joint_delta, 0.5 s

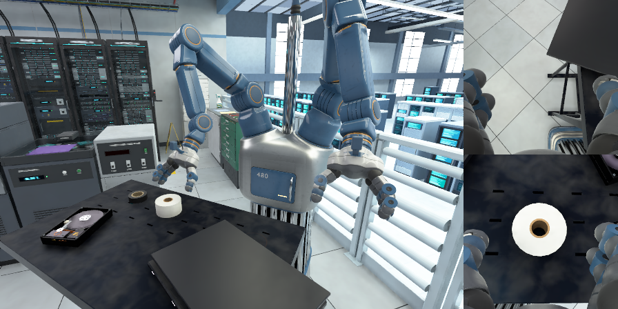R joints 20 36 7 136 13 -41 55, 475 -233 91, 69 -4 -72, -5 -100 0, 104, tips 0 -64 116, 15 62 118, -15 62 118. L joints -30 36 -53 129 145 29 -62, 514 268 166, 71 2 -71, 2 -100 0, 104, tips 0 64 116, 15 -63 117, -15 -62 117. Torso joints 456. Camera 998 250 404, -84 -44 -31, -46 89 -1

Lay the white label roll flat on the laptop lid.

R510562496448482491501501t500500500i500500500m500500500 L500500500500500500500499i500500500m500500500
